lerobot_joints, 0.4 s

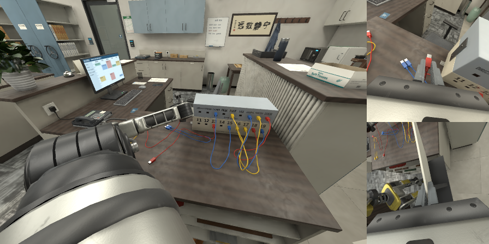R joints 131 65 -121 81 -42 88 -35, 452 -323 329, 4 58 -81, 77 -54 -34, 4. L joints -2 61 2 107 9 -83 75, 427 580 130, 38 72 -58, 88 -47 0, 14. Torso joints 462. Base. Head 55 35. Camera 91 72 502, 47 67 -57, 82 -57 0
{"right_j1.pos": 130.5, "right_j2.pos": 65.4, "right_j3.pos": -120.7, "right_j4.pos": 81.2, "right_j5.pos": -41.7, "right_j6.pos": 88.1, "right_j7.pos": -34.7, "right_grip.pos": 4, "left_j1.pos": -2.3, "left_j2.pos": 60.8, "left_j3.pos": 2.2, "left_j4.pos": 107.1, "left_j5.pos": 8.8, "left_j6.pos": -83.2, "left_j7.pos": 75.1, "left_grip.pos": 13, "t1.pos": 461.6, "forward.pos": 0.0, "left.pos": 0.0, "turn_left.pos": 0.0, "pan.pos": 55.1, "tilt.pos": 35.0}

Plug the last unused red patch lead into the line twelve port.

{"right_j1.pos": 130.5, "right_j2.pos": 65.3, "right_j3.pos": -120.6, "right_j4.pos": 80.9, "right_j5.pos": -41.3, "right_j6.pos": 88.6, "right_j7.pos": -34.6, "right_grip.pos": 0, "left_j1.pos": 10.3, "left_j2.pos": 56.1, "left_j3.pos": -10.1, "left_j4.pos": 113.9, "left_j5.pos": 6.4, "left_j6.pos": -89.1, "left_j7.pos": 71.0, "left_grip.pos": 0, "t1.pos": 461.5, "forward.pos": 0.1, "left.pos": 0.1, "turn_left.pos": 0.0, "pan.pos": 55.0, "tilt.pos": 35.0}
